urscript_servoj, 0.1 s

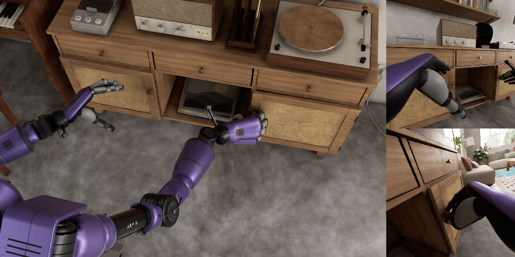R joints 42 20 -11 41 122 36 -32, 1040 -776 438, 80 -13 -59, 2 -97 24, 12, tips 28 61 217, 37 103 220, 7 93 218, -22 95 213, -48 98 191. L joints 32 9 -45 81 -10 -12 69, 862 -129 545, 36 -71 -60, -85 2 -53, 168, tips 26 19 216, 37 -183 218, 7 -183 219, -22 -184 212, -49 -181 180. Torso joints 272. Camera -114 -808 2130, 51 15 -85, 24 -97 -3
servoj([0.7410, 0.3466, -0.1902, 0.7112, 2.1324, 0.6337, -0.5515]) # right
rq_move(237) # right
set_thumb([0.028, 0.061, 0.217]) # right
set_index([0.037, 0.103, 0.220]) # right
set_middle([0.007, 0.093, 0.218]) # right
set_ring([-0.022, 0.095, 0.213]) # right
set_little([-0.048, 0.098, 0.191]) # right
servoj([0.5591, 0.1568, -0.7936, 1.4212, -0.1719, -0.2070, 1.2052]) # left
rq_move(0) # left
set_thumb([0.026, 0.019, 0.216]) # left
set_index([0.037, -0.183, 0.218]) # left
set_middle([0.007, -0.183, 0.219]) # left
set_ring([-0.022, -0.184, 0.212]) # left
set_little([-0.049, -0.181, 0.180]) # left
set_torso([0.272])

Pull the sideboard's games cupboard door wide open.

servoj([0.6206, 0.4433, -0.2481, 0.8922, 2.2891, 0.6108, -0.6205]) # right
rq_move(255) # right
set_thumb([0.029, 0.091, 0.207]) # right
set_index([0.036, 0.083, 0.212]) # right
set_middle([0.008, 0.086, 0.215]) # right
set_ring([-0.022, 0.093, 0.213]) # right
set_little([-0.048, 0.096, 0.191]) # right
servoj([0.5582, 0.1564, -0.7929, 1.4216, -0.1728, -0.2070, 1.2049]) # left
set_thumb([0.026, 0.018, 0.216]) # left
set_index([0.037, -0.182, 0.218]) # left
set_ring([-0.021, -0.184, 0.212]) # left
